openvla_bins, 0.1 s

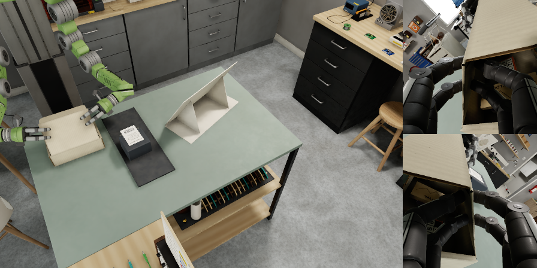R -705 -4 1420, 96 -4 28, 28 8 -96, 3, tips 19 -12 143, 18 7 143, -18 10 143, -18 -7 144. L -559 -64 1476, -69 63 -35, -46 0 89, 4, tips 18 11 144, 18 -9 144, -18 -12 144, -18 7 145. Base. Camera 2075, 1 -67 -75

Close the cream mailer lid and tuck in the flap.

128 128 128 128 128 128 0 128 129 127 128 127 127 128 128 128 128 129 127 128 128 128 128 128 128 0 128 127 128 128 129 128 128 129 128 128 127 128 128 128 128
